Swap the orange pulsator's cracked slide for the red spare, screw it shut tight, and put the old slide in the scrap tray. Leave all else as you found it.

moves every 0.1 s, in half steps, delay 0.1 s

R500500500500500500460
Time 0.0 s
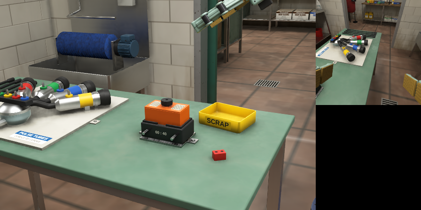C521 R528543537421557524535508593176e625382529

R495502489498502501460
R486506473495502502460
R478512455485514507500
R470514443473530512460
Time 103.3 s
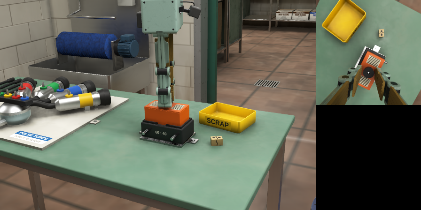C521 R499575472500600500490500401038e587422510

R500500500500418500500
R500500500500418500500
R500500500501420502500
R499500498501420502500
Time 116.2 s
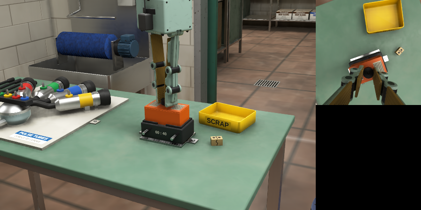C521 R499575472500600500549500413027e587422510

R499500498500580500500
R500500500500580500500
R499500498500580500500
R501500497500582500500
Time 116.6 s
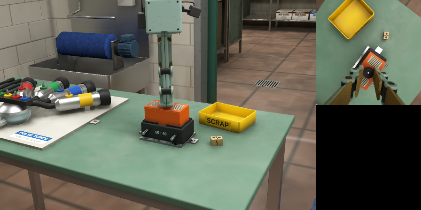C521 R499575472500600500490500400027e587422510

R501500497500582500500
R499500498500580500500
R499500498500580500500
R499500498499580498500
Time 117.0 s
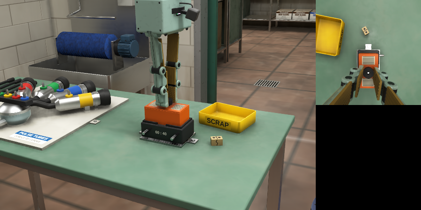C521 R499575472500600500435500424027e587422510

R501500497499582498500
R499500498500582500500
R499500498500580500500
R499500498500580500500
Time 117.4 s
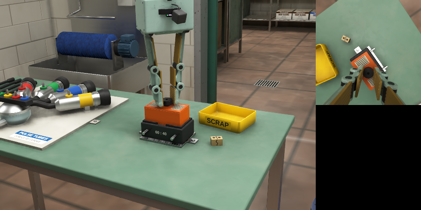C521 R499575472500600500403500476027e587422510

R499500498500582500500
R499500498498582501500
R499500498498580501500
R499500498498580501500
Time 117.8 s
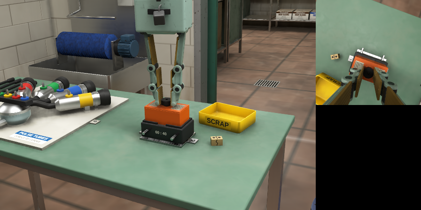C521 R499575472500600500407500536027e587422510

R499500498500580500500
R499500498500570500510
R499500498500540500500
R499500498498512501500
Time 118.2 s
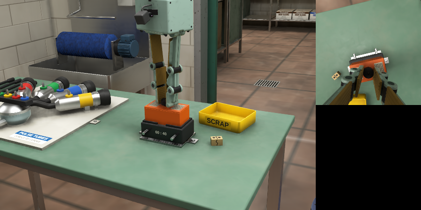C521 R499575472500600500439500579027e587422510

hold
R501500502500500500500
hold
hold
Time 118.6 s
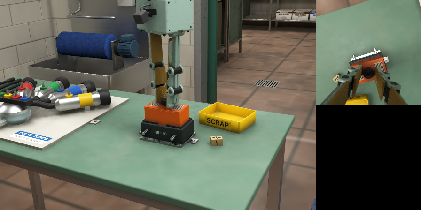C521 R499575471500600500441500581038e587422510

hold
R500500500500466500500
R500500500500432500500
R500500500500418500500
R500500500500418500500
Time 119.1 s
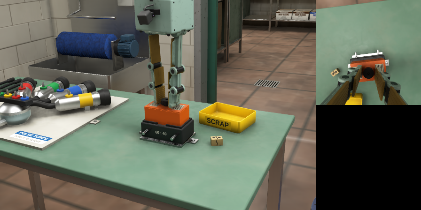C521 R499575471500600500423500563038e587422510

R500500500500420500500
R500500500500420500500
R500500500500420500500
R500500500500420500500
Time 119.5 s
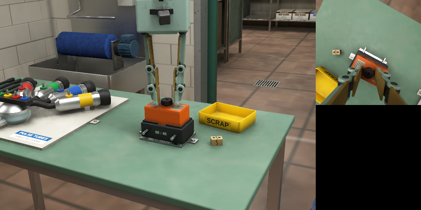C521 R499575471500600500400500507038e587422510

R500500500500420500500
R500500500500420500500
R500500500500420500500
R500500500500420500500
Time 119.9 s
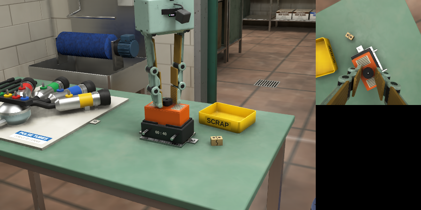C521 R499575471500600500414500449038e587422510

R500500500500420500500
R500500500500418500500
R500500500500420500500
R500500500500420500500
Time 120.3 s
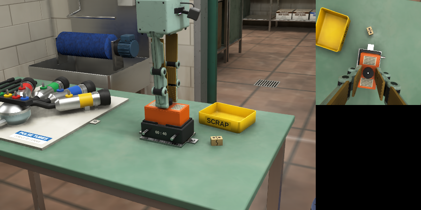C521 R499575471500600500459500409038e587422510

R500500500500420500500
R500500500500420500500
R500500500500420500500
R500500500500420500500
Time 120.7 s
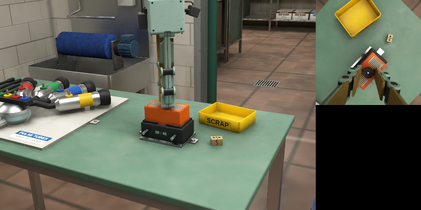C521 R499575471500600500518499402038e587422510

R500500500501420502500
R500500500501420502500
R500500500500420500500
R500500500500420500500
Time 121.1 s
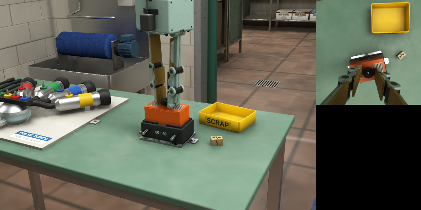C521 R499575471500600500571500430038e587422510

R500500500500420500500
R502500499500420500500
R500500500500420500500
R500500500500418500500
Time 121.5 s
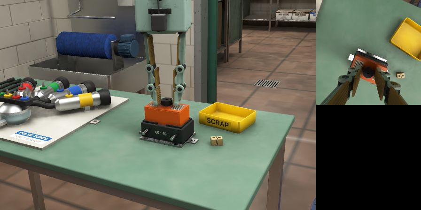C521 R499575471500600500599500483038e587422510

R500500500500418500500
R500502500500420500500
R500500500501420502500
R500500500501420502500
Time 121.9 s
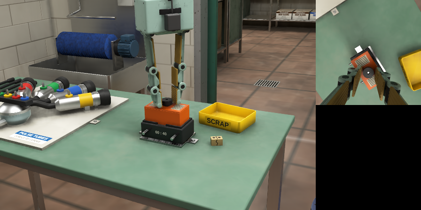C521 R499575471500600500587500550038e587422510

R500500500500420500500
R498500501500430500500
R500500500500460500500
hold
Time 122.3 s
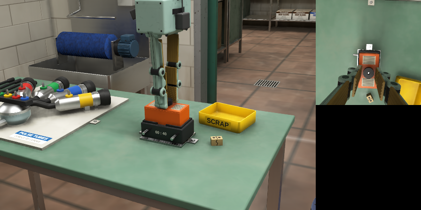C521 R499575471500600500552500586038e587422510

hold
R500500500500502500462
hold
hold
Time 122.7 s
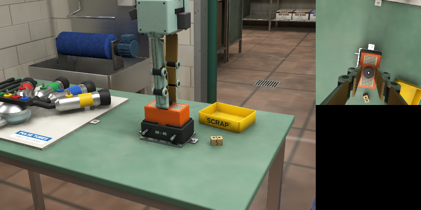C521 R499575471500600500547500588038e587422510

hold
hold
hold
hold
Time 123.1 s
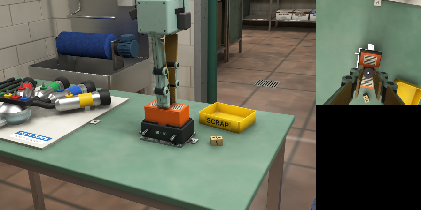C521 R499575471500600500547500588027e587422510

hold
R499498498500534500500
R499498498500568500500
R499498498500582500500
R500498500500584500500
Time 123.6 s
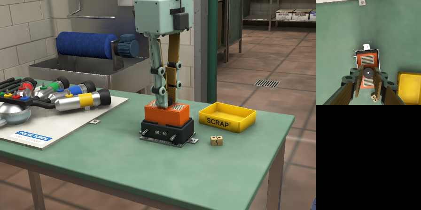C521 R499575471500600500573500568026e587422510

R500498500500584500500
R500500500500584500500
R500500500500582500500
R500500500500582500500
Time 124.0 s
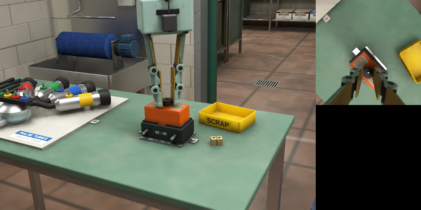C521 R499575471500600500599500512026e587422510

R500500500500582500500
R500500500500582500500
R500500500500582500500
R500500500500584500500
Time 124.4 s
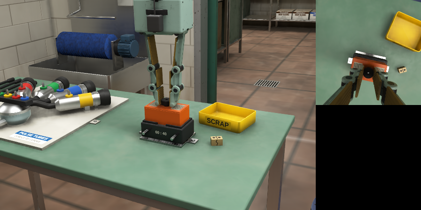C521 R499575471500600500584500446026e587422510

R500500500500582500500
R500500500500582500500
R502500499500582500500
R502500499500582500500
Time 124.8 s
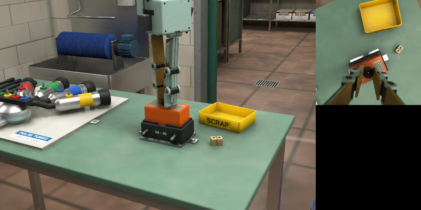C521 R499575471500600500543500410026e587422510

R502500499500582500500
R502500499500582500500
R502500499500584500500
R502500499500578500500
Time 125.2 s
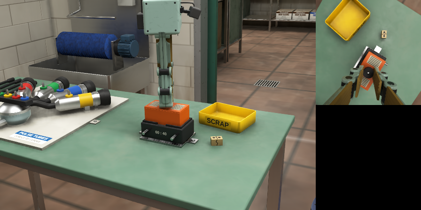C521 R499575472500600500482500402026e587422510

R501500497500548500500
hold
hold
hold
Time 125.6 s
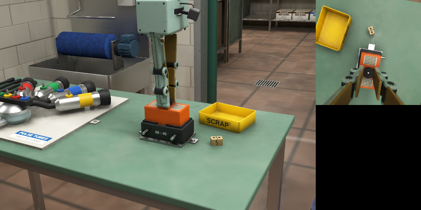C521 R499575472500600500454500411026e587422510

R501500497500534500500
R501500497500568500500
R501500497500582500500
R501500497500582500500
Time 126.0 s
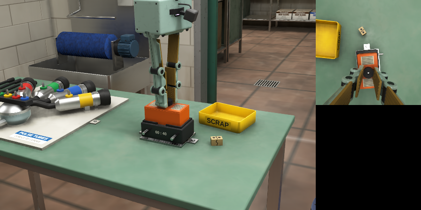C521 R499575472500600500428500430026e587422510

R501500497500582500500
R499500498500582500500
R499500498498582501500
R499500498498578501500
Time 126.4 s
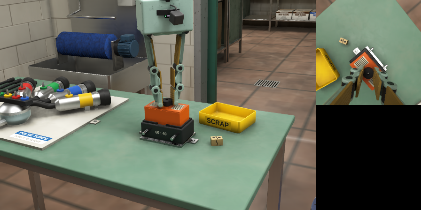C521 R499575471500600500401500484026e587422510

R500500500500472500500
hold
hold
hold
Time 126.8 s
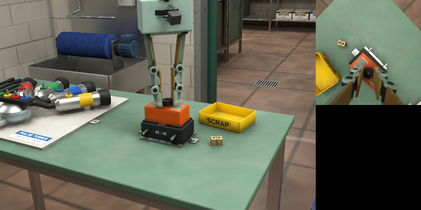C521 R499575471500600500402500481026e587422510

hold
R500500500500522500500
R500500500500546500500
R500500500500558500500
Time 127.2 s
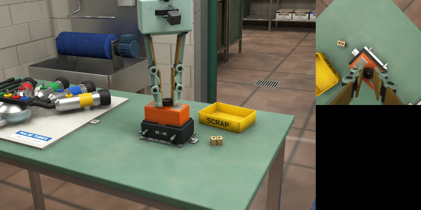C521 R499575471500600500400500490026e587422510

R500500500500554500500
R500500500500536500500
hold
hold
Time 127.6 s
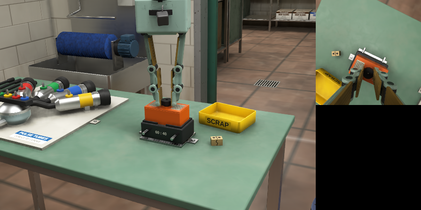C521 R499575471500600500402500519026e587422510

hold
R500500500500504500520
hold
hold
hold
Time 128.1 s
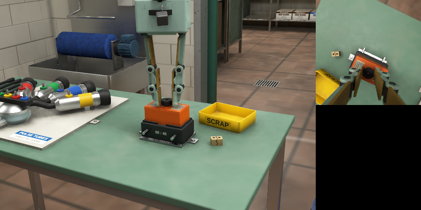C521 R499575471500600500402500521039e587422510

hold
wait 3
R500486500
R500470500
R508456499499494503500
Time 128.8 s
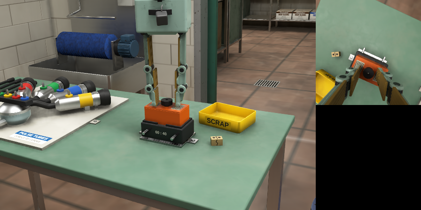C521 R499575471500600500402500521046e587421510

R515458493494486507500
R529472487481482511500
R538490483470484511524
R536500486465494511500
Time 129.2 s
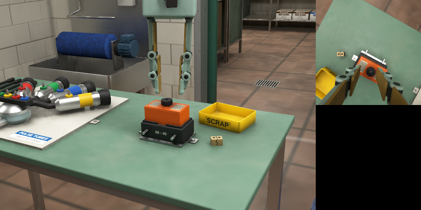C521 R502567470495600494401496513046e593413513

R526504489465506511500
R520506491471512513500
R520508491476512515500
R523510492490502522500
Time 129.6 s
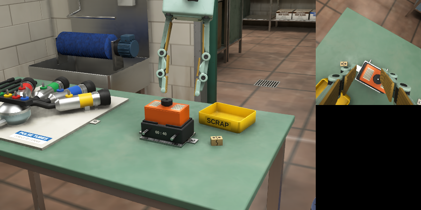C521 R508567467485595472402489516070e599404521

R524514494506486528500
R526514490522470534500
R525514491531460536500
R519510494529462531500
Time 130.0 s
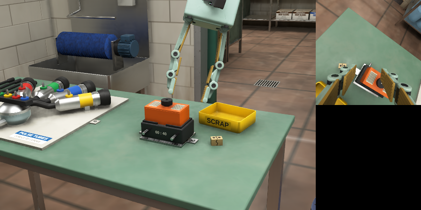C521 R513570465469590471405469506070e605399518

R512510497522474519500
R511510500514484511500
R508508499510486509500
R508508499510486509500
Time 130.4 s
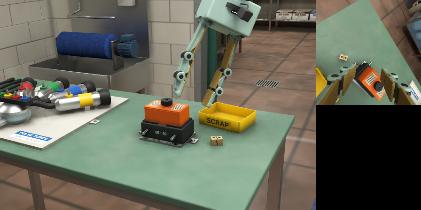C521 R516571464459588478413455481070e609398513

R507506501512488508500
R506504499512488508500
R510506498518482512500
R515512495530470519500
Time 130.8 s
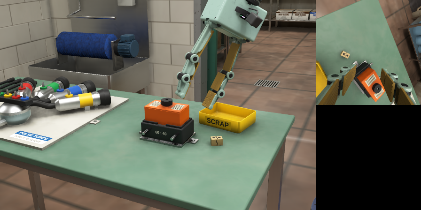C521 R518572463455587480419451468070e610398510

R521514493541458528500
R521516493546454530500
R521516493548454529500
R520516491550456528500
